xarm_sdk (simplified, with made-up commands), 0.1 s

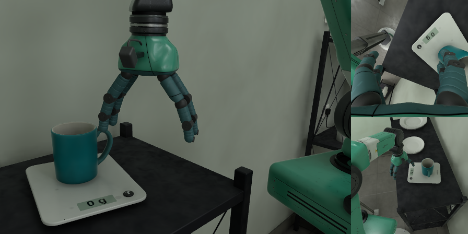R 153 459 1206, 0 0 -100, 64 77 0, 126, tips 18 -74 146, 18 74 146, -18 74 146, -18 -74 147. Camera -324 639 1373, 86 -42 -28, -43 -90 3
arm.set_servo_cartesian([152.7, 458.8, 1206.2, 179.9, 0.2, 140.1])
arm.set_gripper_position(850)
arm.move_thumb(18.0, -74.4, 146.3)
arm.move_index(18.4, 74.0, 146.4)
arm.move_middle(-18.4, 74.2, 146.4)
arm.move_ring(-18.4, -74.0, 146.6)

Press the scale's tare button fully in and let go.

finish()
